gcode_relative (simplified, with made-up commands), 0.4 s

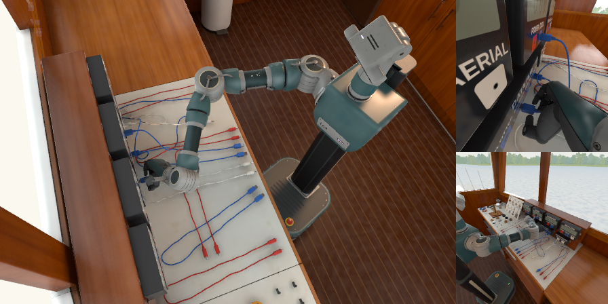R 666 -303 879, 48 -19 -86, -35 -94 1, 13, tips 18 27 107, 17 66 108, 7 43 74, -10 40 65, -22 39 57. Base. Camera 810 165 1985, -36 -30 -89, -75 65 8

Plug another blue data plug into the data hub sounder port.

G91 G1 X-11.2 Y2.0 Z-1.4 A1.2 B3.4 C0.5 S11.5
M100 (thumb) 0.1 1.8 -1.1
M100 (ring) 0.6 0.0 1.0
M100 (little) -0.1 -0.2 1.6
